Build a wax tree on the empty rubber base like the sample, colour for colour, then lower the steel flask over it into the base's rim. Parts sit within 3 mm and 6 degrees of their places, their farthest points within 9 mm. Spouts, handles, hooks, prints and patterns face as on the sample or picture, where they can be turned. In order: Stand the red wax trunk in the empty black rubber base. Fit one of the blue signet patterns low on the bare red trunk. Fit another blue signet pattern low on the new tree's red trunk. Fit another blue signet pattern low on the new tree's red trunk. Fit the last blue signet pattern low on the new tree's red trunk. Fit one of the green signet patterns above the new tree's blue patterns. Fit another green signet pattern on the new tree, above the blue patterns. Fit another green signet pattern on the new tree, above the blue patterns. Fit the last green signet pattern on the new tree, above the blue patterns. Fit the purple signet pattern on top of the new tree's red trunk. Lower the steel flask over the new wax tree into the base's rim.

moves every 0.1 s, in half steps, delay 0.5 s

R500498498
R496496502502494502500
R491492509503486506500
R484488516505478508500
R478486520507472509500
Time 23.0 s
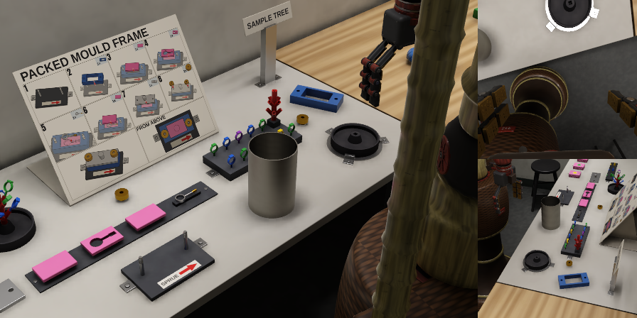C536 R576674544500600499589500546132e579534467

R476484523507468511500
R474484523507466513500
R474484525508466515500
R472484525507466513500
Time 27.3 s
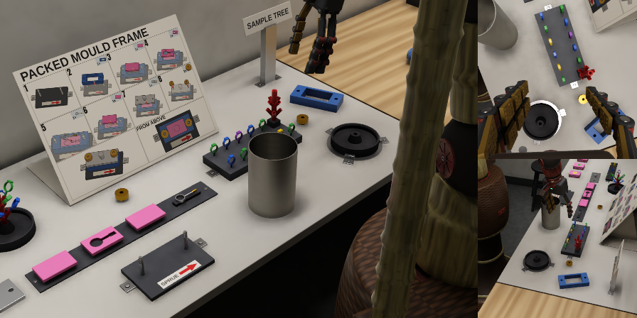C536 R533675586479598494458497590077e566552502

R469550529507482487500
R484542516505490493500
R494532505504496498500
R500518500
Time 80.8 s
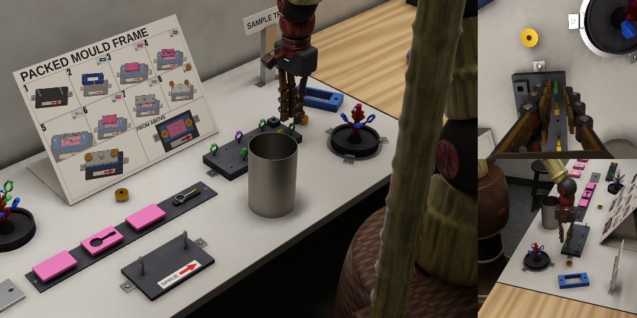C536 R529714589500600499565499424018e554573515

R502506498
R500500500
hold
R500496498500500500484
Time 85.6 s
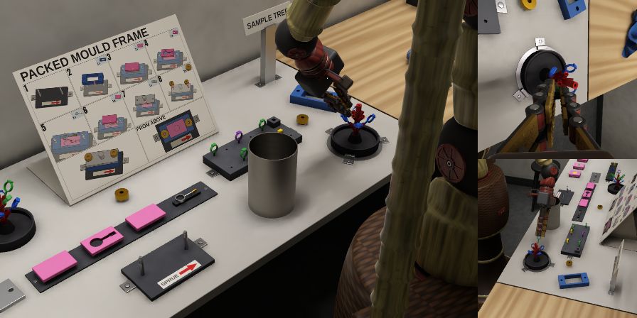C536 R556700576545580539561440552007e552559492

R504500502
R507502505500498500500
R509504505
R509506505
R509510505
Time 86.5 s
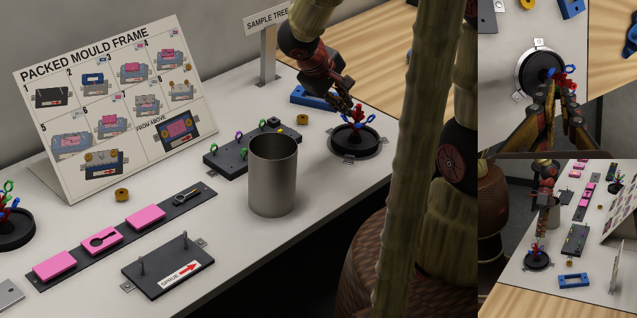C536 R557701577545580540561440552007e553560493

hold
hold
R502500500
R502498498498500502511
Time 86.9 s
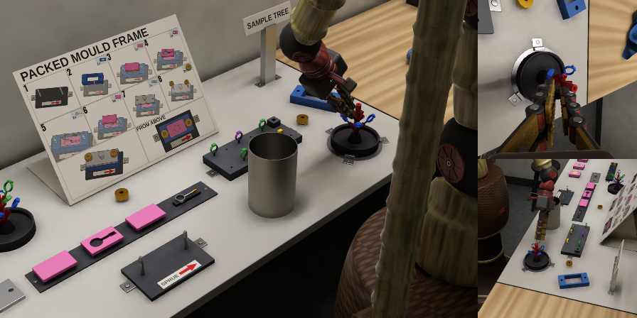C536 R558703578545580540561440552007e553562495

hold
R502498498500500500500
hold
hold
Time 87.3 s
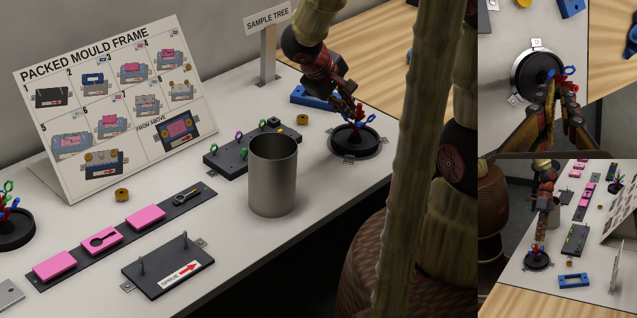C536 R559704579545580540561440552007e553563495

hold
R500494498
R493486495500502502500
R487476489500504502500
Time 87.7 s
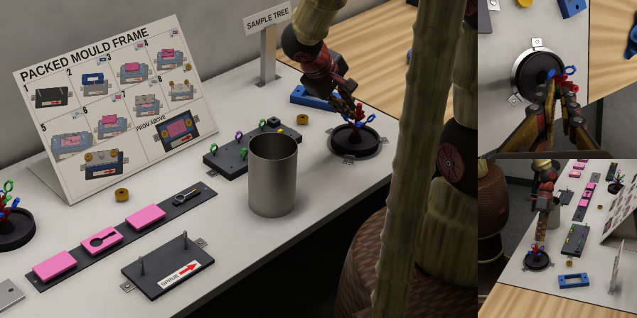C536 R559704578545580539561440552009e553563495

R479474490500508504500
R473482493501516508500
R470492501501524512500
R469500509499530514500
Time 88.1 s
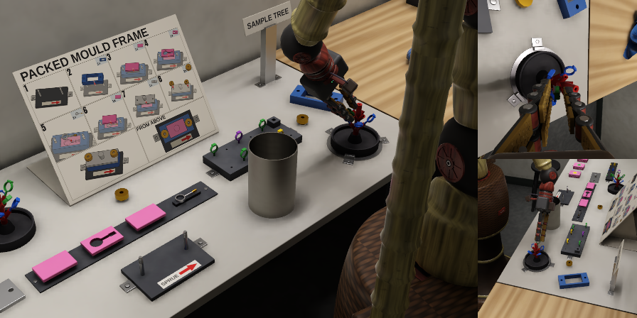C536 R558704578545580539561440552018e553563495

R467504515500534516500
R467506513502536518500
R467506513502536518500
R467506513502534518500
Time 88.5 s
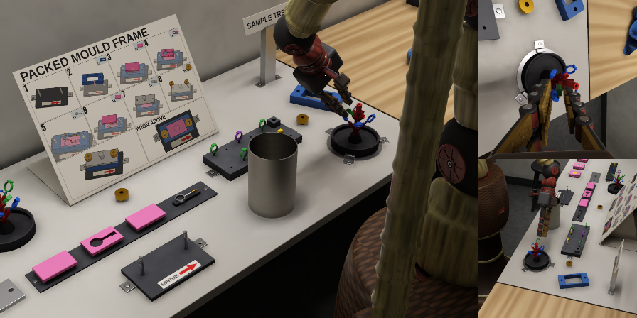C536 R554700577545581537566442548018e552560493

R467506513502534518500
R467508513502536518500
R467508515502536516500
R469508513502534516500
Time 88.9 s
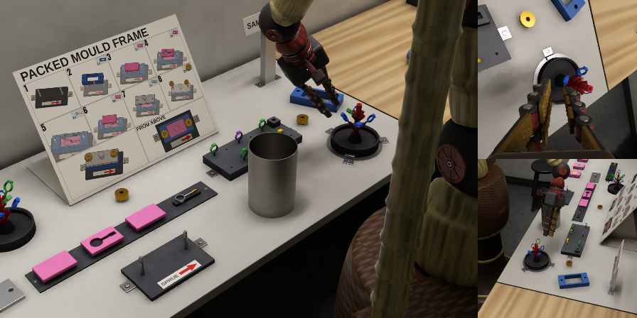C536 R546701579543586526582450529018e549562498

R467506515502534518500
R467506513502536518500
R467506513502536518500
R465506516502534518500
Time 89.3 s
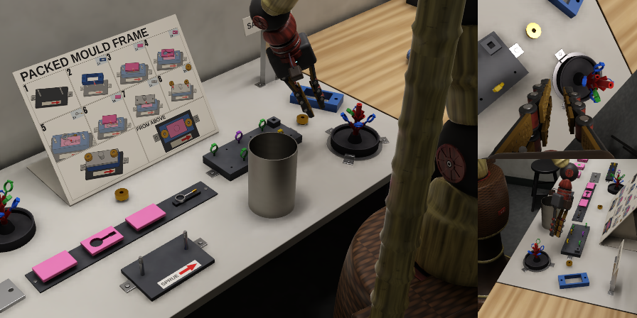C536 R539703582538591517592461505018e547566503

R465506516502534518500
R465508514502536518500
R467506513502536518500
R467506513502534518500
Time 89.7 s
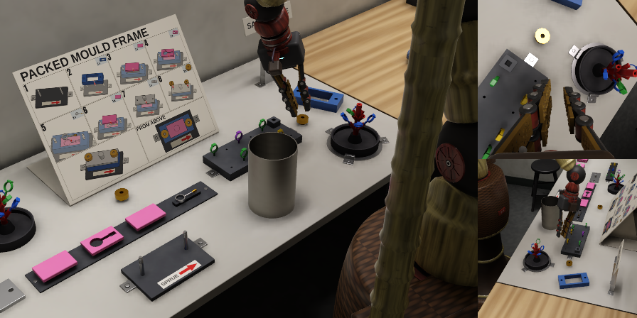C536 R531705586530595508594472480018e545570508

R467506515502534518500
R469508515502534518500
R473512513502530516500
R477514510501524512500
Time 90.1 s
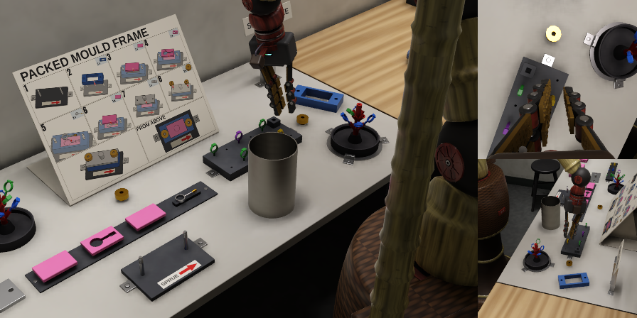C536 R523707589519598502588484456018e545573512

R484516504501516508500
R490514503503510506500
R498508500
hold
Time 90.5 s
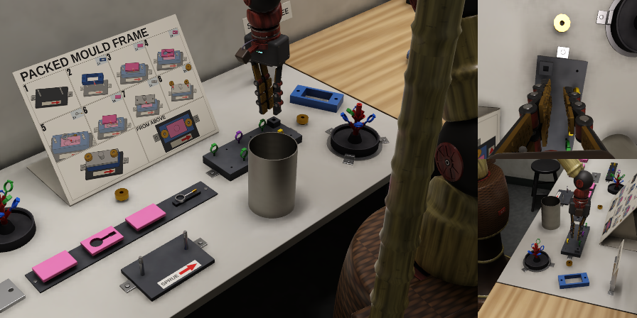C536 R516710592507600499575494434018e545576515

hold
R502504498
R502512498500500502500
R502516498
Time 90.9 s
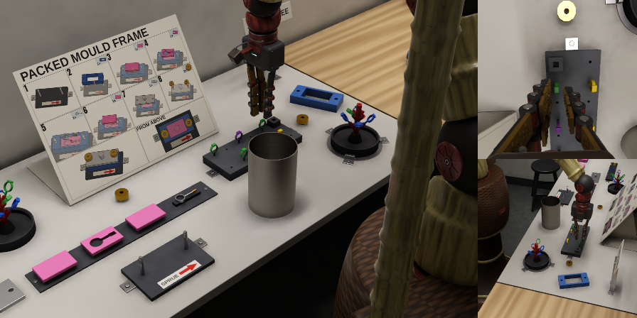C536 R512714594501600500566499425018e545579517

R502516498500502500492
R502512498
R502506498
hold
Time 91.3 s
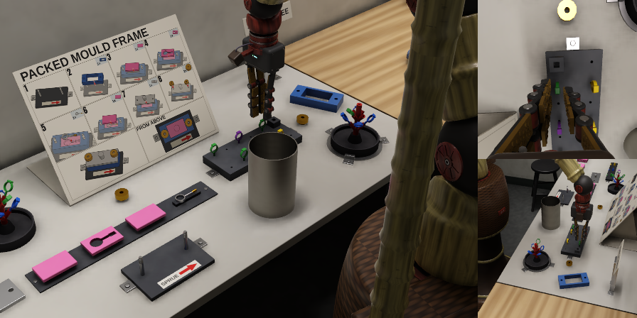C536 R512715594501600500565500424018e545580517

hold
R502496498500500502487
hold
hold
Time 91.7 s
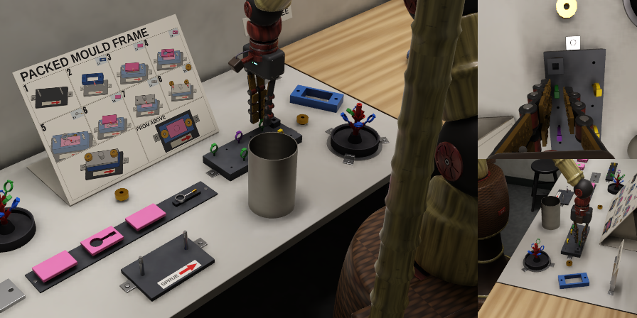C536 R512719594500600500565499424018e544582518

hold
hold
hold
hold
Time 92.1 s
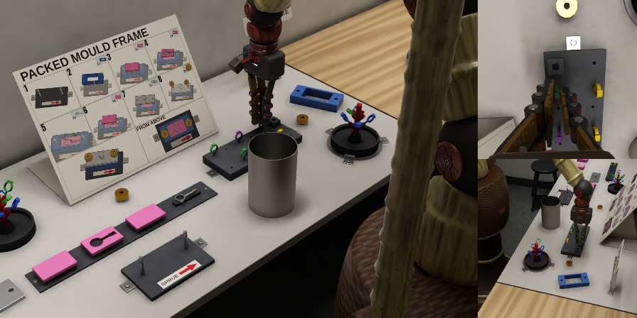C536 R512719594500600500565500424008e545582519

hold
R502482498
R502464498
R506450499498502500500
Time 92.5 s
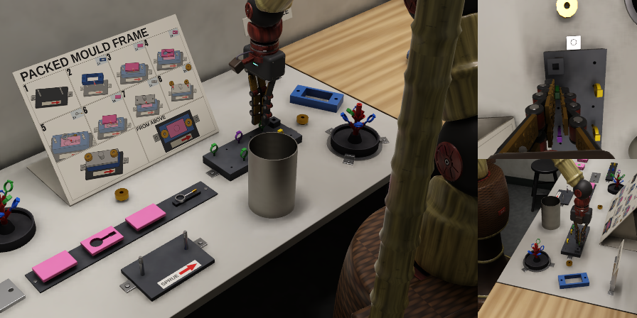C536 R512719594500600500565500424007e545582519

R512450499496506500500
R524458500494512501500
R534466499490520501500
R546478497486526501500
R552484499484532502500
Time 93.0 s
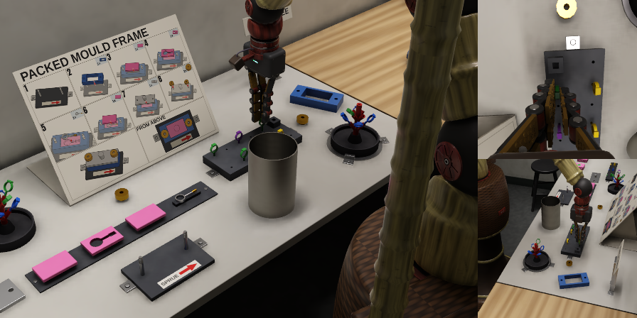C536 R512716594499600500565500424007e545580517

R556488500482534502500
R556488498482534502500
R556490498484534500500
R556490498484536500500
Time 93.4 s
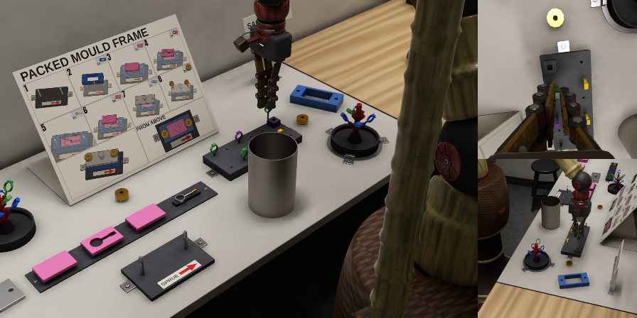C536 R516707594499600496558497418007e548576517

R556488498484536502500
R556490498482536502500
R556488498482534502500
R556488498484534502500
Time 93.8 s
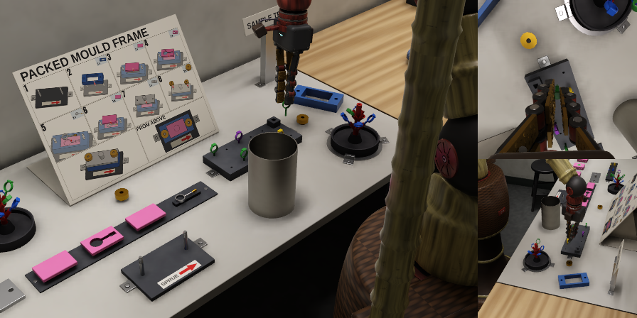C536 R527705594495599484536487408007e555577521

R554490496484534502500
R554488498484536502500
R554490498482536502500
R554488498482534500500
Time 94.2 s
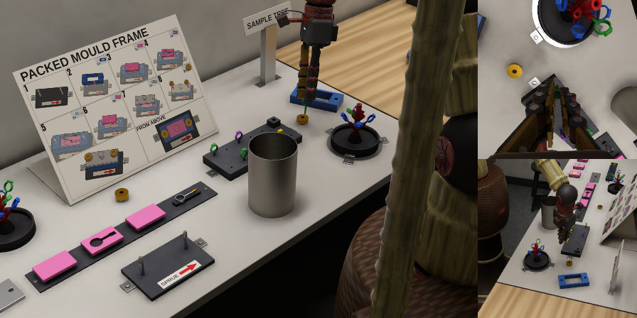C536 R539703595489596474511475404007e563579525

R554488496484534500500
R552488497484534502500
R552488497484536502500
R554490498484534502500
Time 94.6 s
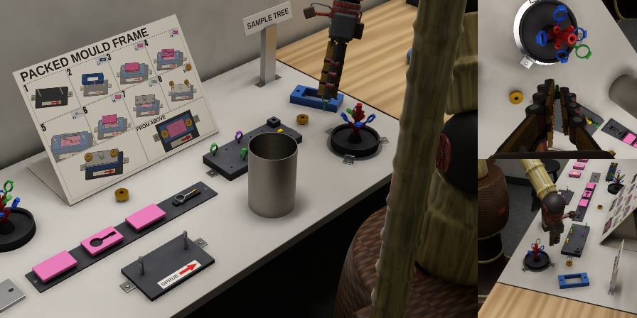C536 R551701595480592466486463408007e572581529

R552490499484534502500
R548492497484532502500
R538496494486528501500
R525502491490522501500
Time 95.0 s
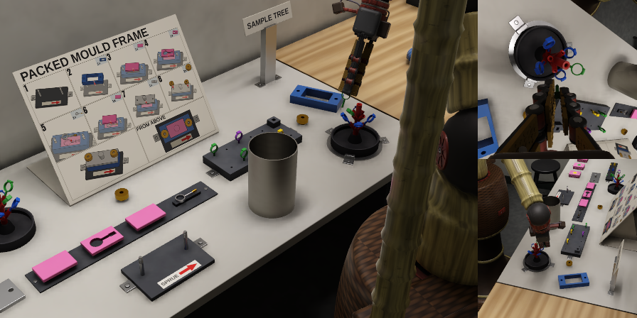C536 R563700596470587461464452420007e582584531

R511508491494514501500
R501510490498506498500
hold
R498498496500500500500
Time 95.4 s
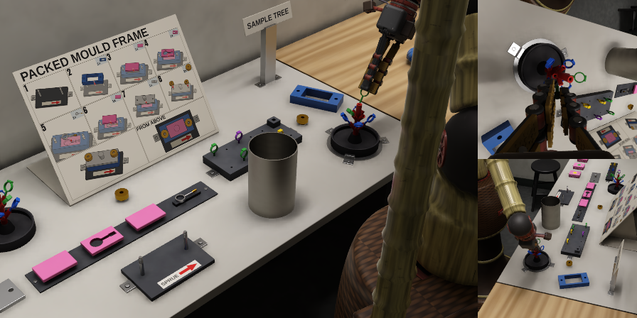C536 R574698596459582460446443438007e592587533

hold
hold
hold
hold
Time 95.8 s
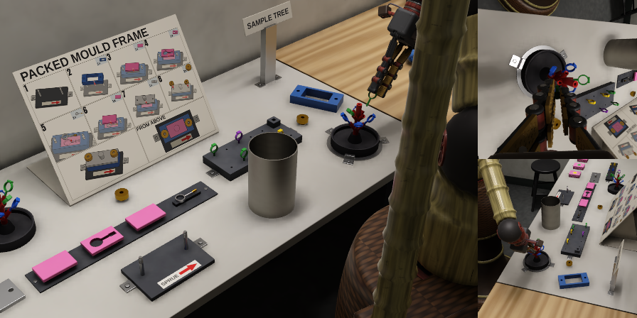C536 R578700595454579461440439448007e595589533

R498496496
hold
R498496496
hold
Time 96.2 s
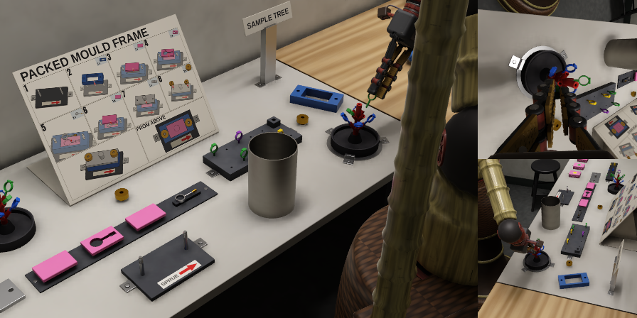C536 R577700595454579460440439448007e595589533

hold
R495496492500502500500
R491496491
R491496491
R495500494
R495502494
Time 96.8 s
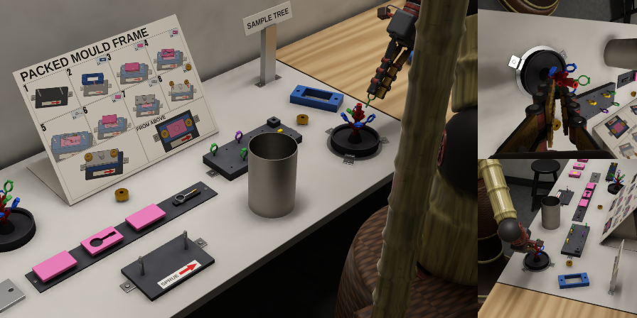C536 R577700595454579460440439448007e595589533

R495504494
R493506493
R491510489
R489510489
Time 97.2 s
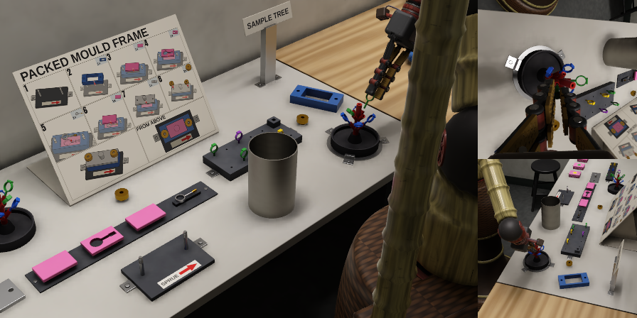C536 R576700593454579461440439448007e595588532

R489510489
R491506491
hold
hold
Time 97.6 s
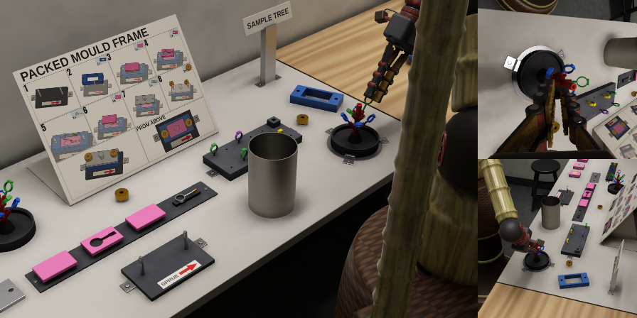C536 R575702593454579461440439449007e594588533

hold
R500500496
R500498498500500500511
hold
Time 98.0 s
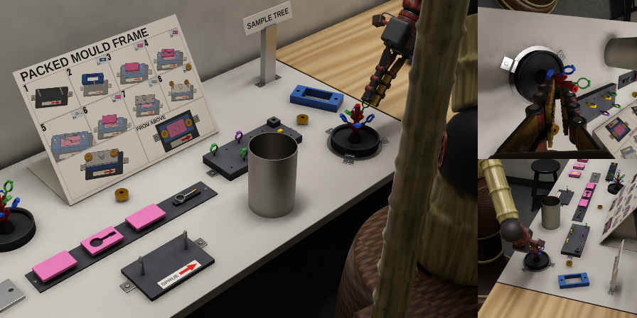C536 R574704592453579461440439448007e593588533

R500496496
hold
hold
hold
R500494498
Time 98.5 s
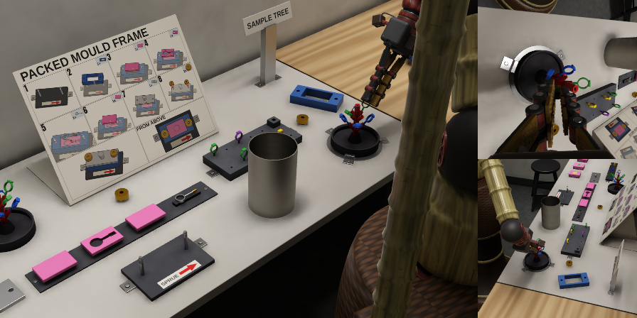C536 R574704592453579461440439449007e594588533

R504484502
R507470505502498500500
R502456504506490499500
R490452499508484497500
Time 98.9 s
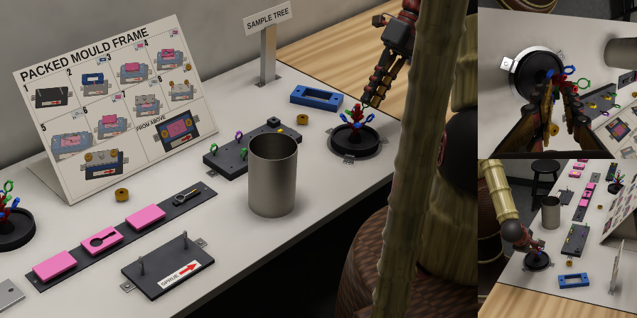C536 R574704592453579461440439449018e594588533

R471454491512476497500
R454462483514470499500
R441474476516466498500
R437484472516464498500
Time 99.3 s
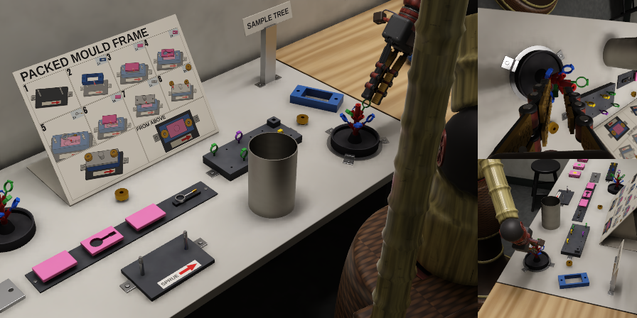C536 R574701593454579461440439448018e594587532

R433490473516464498500
R433496473516464498500
R431498471518464498500
R431496471518464498500
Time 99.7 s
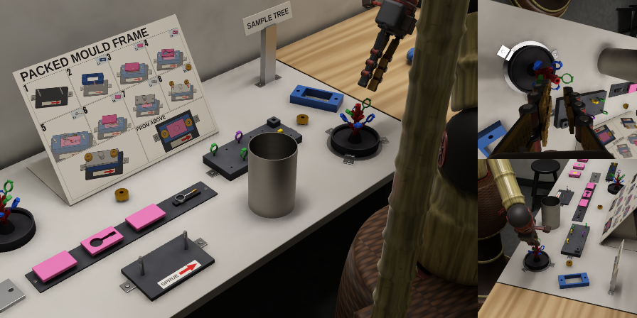C536 R569693591461583461449445434018e588579528

R431498471516464498500
R431502473516464498500
R433512473516466498500
R435516472518466498500
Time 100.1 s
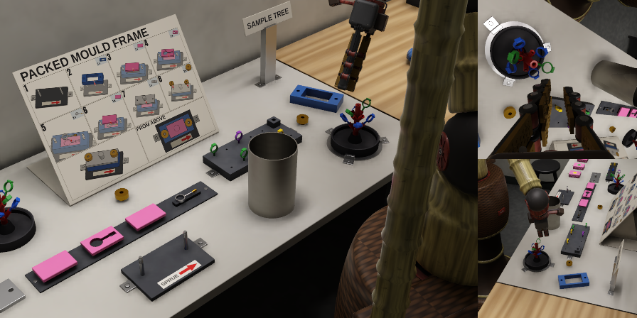C536 R555691586473588462469454417018e577572523

R435522472518464500500
R435524474516464500500
R437526476516466498500
R437530474516466498500
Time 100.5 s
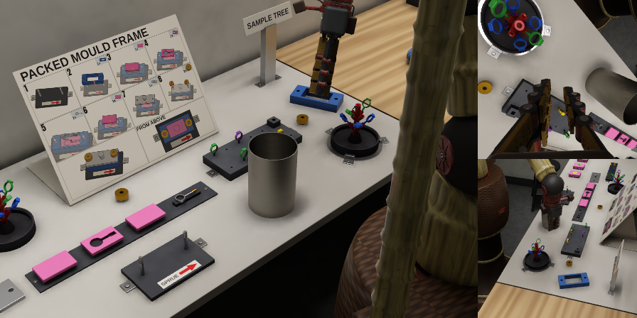C536 R541692580484593467493466406018e567566516

R437528474518464500500
R437526476518464500500
R439528474518464498500
R441528476516466498500
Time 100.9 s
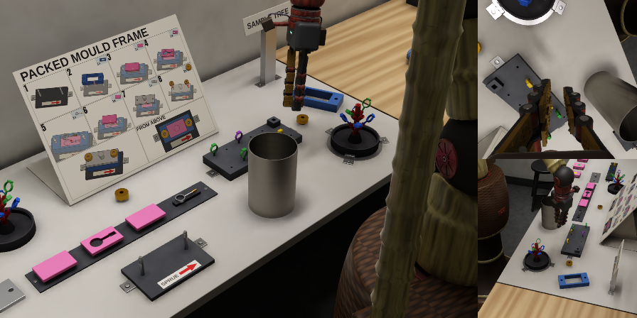C536 R527697574492597476518478404018e557564511

R448528479514470501500
R458528484512476501500
R475526489508484501500
R487522493504492500500
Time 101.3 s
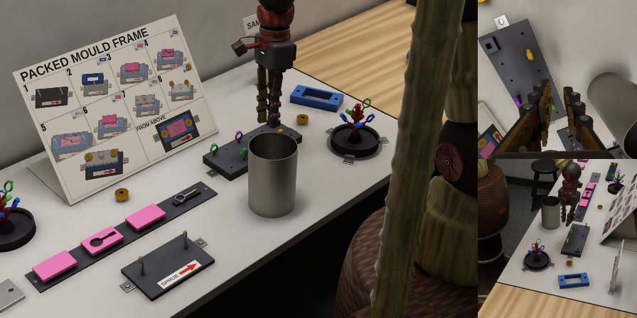C536 R513704569498599487543489410018e548564506

R496510496502496500500
R500502498
R502496500500500502500
hold
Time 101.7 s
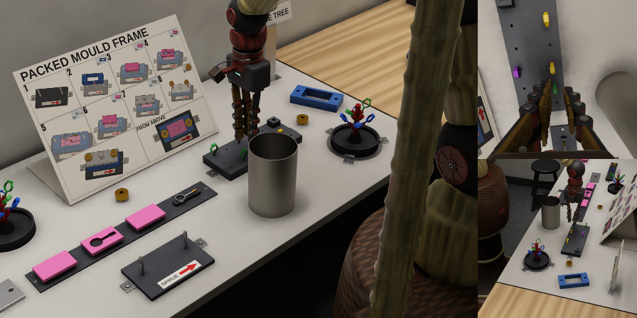C536 R501711564501600498562498421018e540566502

hold
hold
hold
R504498500
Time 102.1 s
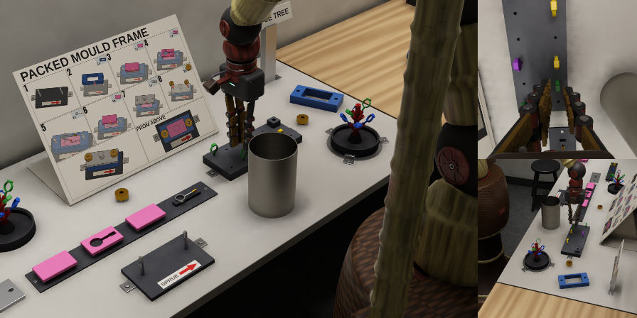C536 R499714564501600500565499424018e538568502

R506498499
hold
R504496500
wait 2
R504504500
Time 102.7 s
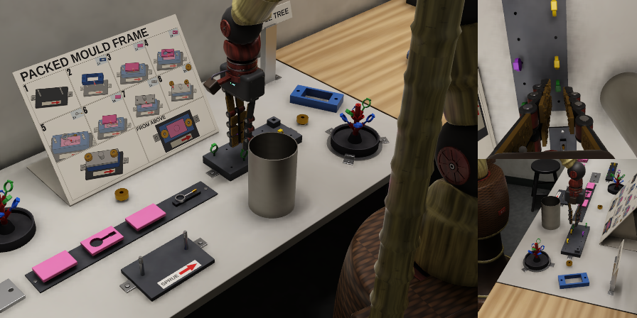C536 R499714564500600500565499424018e538568502

R506510499
R506516499
R504514500502502502492
R502512498
R502506498
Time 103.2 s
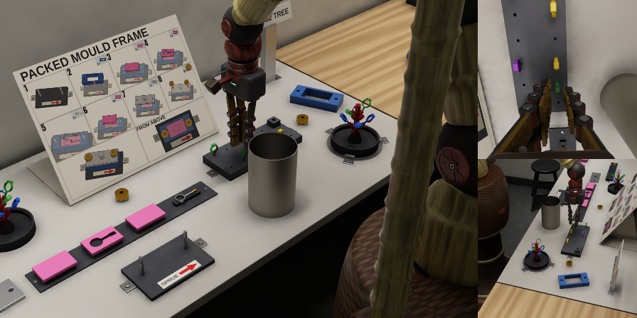C536 R500714564500600500565499424018e539568502

hold
Re500520500
R504496500500500500490
hold
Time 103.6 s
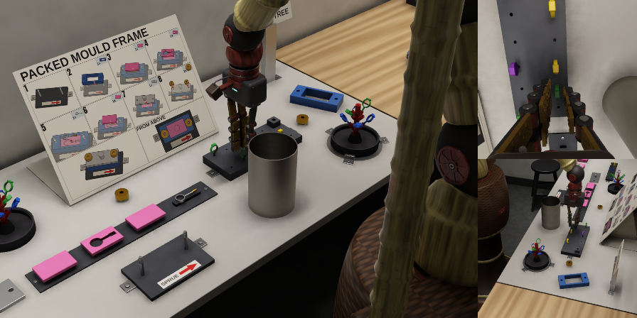C536 R500718564500600500564500423018e538570503

hold
hold
hold
hold
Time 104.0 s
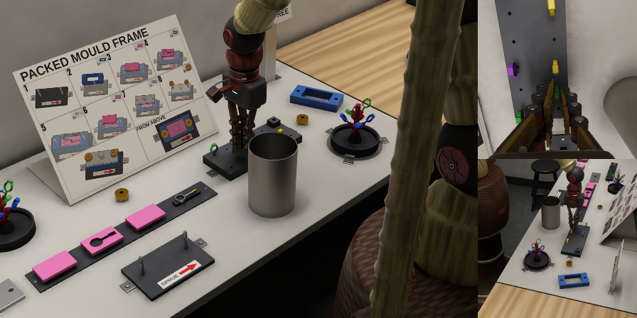C536 R500719564500600500564500423009e538571503

hold
hold
R502482498
R504464498
